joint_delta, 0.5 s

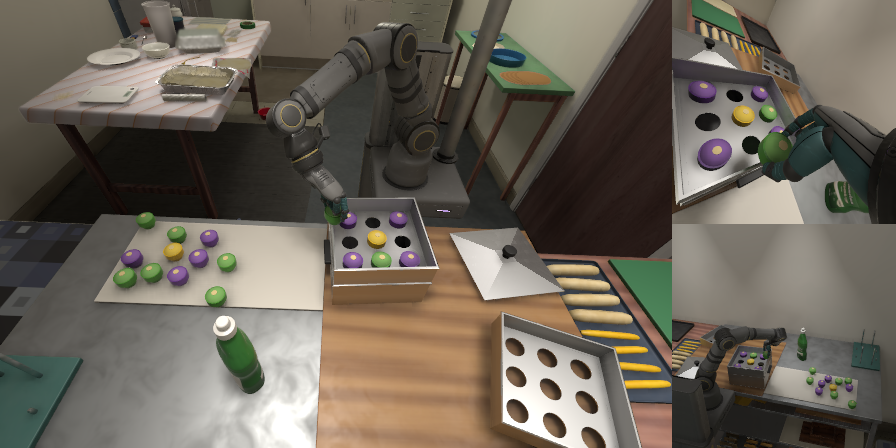R joints 74 22 29 90 28 78 -91, 379 -228 1080, -11 13 -99, 77 64 0, 27, tips 12 12 104, 13 65 105, 5 38 54. Torso joints 580. Base. Camera 864 -237 1554, -69 2 -73, -2 100 4

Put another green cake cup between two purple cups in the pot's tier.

R433387577661540489436485t500507499i501493499m500500500
